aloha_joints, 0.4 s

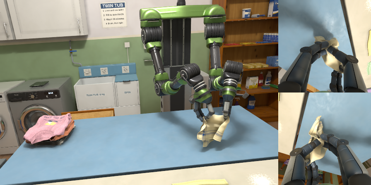R joints -13 24 100 15 -85 165, 622 -62 1021, 0 5 -100, -84 -54 -3, 0, tips 0 -16 143, 12 -3 145, -12 -2 143. L joints -14 24 100 14 -85 166, 622 54 1022, 0 -5 -100, 84 -54 3, 0, tips 0 14 143, 12 2 145, -12 1 144. Torso joints 668. Base. Camera 1482 -430 1458, -95 7 -31, 9 99 -6
[-0.239, 0.423, 1.744, 0.248, -1.476, 2.894, 0.00, 0.000, 0.014, 0.143, 0.012, 0.002, 0.145, -0.012, 0.001, 0.144, -0.224, 0.420, 1.747, 0.261, -1.482, 2.884, 0.00, 0.000, -0.016, 0.143, 0.012, -0.003, 0.145, -0.012, -0.002, 0.143, 0.668, 0.000, 0.000, 0.000]

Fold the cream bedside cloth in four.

[-0.231, 0.447, 1.635, 0.255, -1.380, 2.857, 0.00, 0.000, -0.008, 0.132, 0.012, 0.020, 0.134, -0.012, 0.016, 0.135, -0.214, 0.447, 1.635, 0.269, -1.394, 2.851, 0.00, 0.000, 0.005, 0.132, 0.012, -0.020, 0.135, -0.012, -0.016, 0.135, 0.668, 0.000, 0.000, 0.000]
